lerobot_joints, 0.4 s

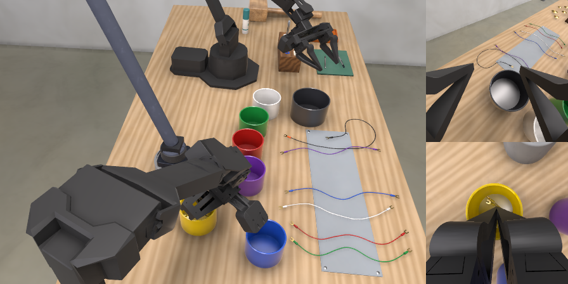R joints 70 1 124 30 54 82, 96 -135 67, -36 21 -91, 50 87 0, 0. L joints 11 -27 147 70 28 96, 352 318 158, 59 -57 -57, -67 -74 6, 66. Camera 212 -594 706, -14 70 -70, 98 19 0
{"right_j1.pos": 69.7, "right_j2.pos": 1.4, "right_j3.pos": 124.0, "right_j4.pos": 30.2, "right_j5.pos": 54.1, "right_j6.pos": 81.6, "right_grip.pos": 0, "left_j1.pos": 11.4, "left_j2.pos": -27.3, "left_j3.pos": 146.8, "left_j4.pos": 70.4, "left_j5.pos": 28.3, "left_j6.pos": 95.7, "left_grip.pos": 100}

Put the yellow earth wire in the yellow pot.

{"right_j1.pos": 73.1, "right_j2.pos": 4.4, "right_j3.pos": 124.9, "right_j4.pos": 31.8, "right_j5.pos": 49.2, "right_j6.pos": 82.1, "right_grip.pos": 12, "left_j1.pos": 11.4, "left_j2.pos": -27.3, "left_j3.pos": 146.8, "left_j4.pos": 70.4, "left_j5.pos": 28.3, "left_j6.pos": 95.7, "left_grip.pos": 100}
